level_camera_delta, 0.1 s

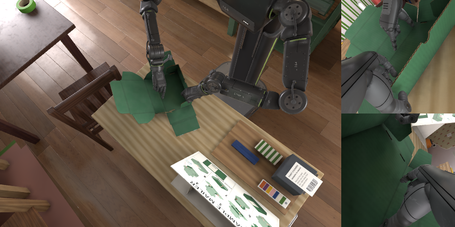R -171 1050 576, -28 96 -9, 32 0 -95, 61, tips 13 -11 103, 13 89 104, 6 37 62, -8 33 55, -18 33 50. L -11 1027 508, -7 100 1, 100 7 -4, 18, tips 14 -18 91, 14 -61 91, 5 -36 63, -8 -34 56, -18 -33 50. Base. Camera 1071, -10 92 38, 99 11 0

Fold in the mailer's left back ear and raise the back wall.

R493506499500500501501t500499500i500500500m500500500r500500500l500500500 L506501497500500500499t500500500i500500500m500500500r500500499l500500500
